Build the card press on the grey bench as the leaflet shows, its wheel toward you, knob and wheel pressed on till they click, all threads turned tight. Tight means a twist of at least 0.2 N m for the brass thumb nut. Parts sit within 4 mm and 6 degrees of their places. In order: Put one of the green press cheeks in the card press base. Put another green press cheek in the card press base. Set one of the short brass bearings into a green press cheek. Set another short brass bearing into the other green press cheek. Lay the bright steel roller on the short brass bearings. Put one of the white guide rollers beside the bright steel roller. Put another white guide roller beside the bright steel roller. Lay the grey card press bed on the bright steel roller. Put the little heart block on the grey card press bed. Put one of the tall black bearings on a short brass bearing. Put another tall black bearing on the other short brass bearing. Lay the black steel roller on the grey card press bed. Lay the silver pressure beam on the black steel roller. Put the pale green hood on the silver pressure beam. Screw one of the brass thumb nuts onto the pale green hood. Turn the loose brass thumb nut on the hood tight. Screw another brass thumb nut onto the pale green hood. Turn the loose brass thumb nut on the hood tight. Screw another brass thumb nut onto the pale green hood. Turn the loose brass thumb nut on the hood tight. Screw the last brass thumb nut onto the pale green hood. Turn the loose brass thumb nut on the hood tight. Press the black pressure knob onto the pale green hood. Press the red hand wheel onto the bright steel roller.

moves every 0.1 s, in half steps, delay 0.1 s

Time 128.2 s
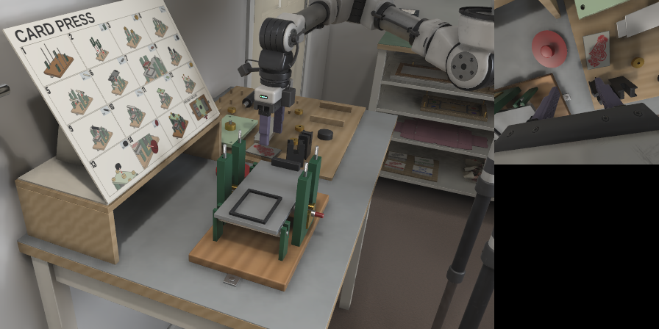C529 R517616496500600499544501590068e577550568

R489544568500504500500
R491540544
R496522518
hold
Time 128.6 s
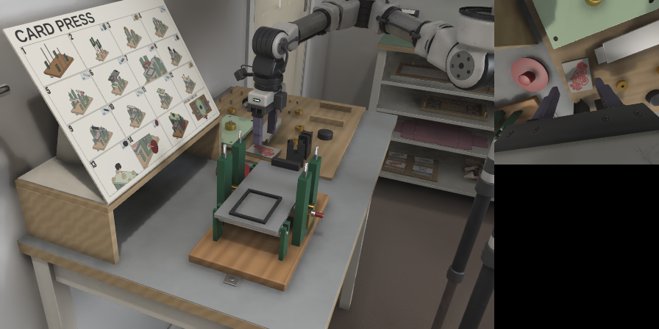C529 R515624508500600499546501589068e581554572

hold
hold
hold
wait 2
R503522499
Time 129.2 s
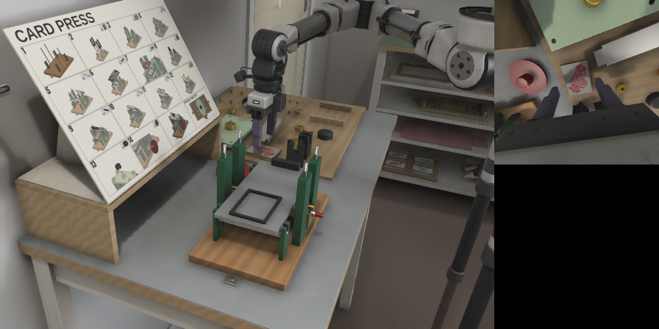C529 R515624508500600499546501589068e581554572

R504542499501502498500
R503546499
R500534500
R500518500
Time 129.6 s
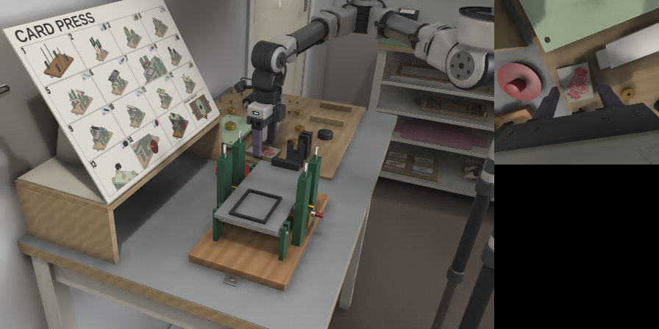C529 R516632508501600499547500588068e580558572

hold
R500500500
R500500500500500500474
hold
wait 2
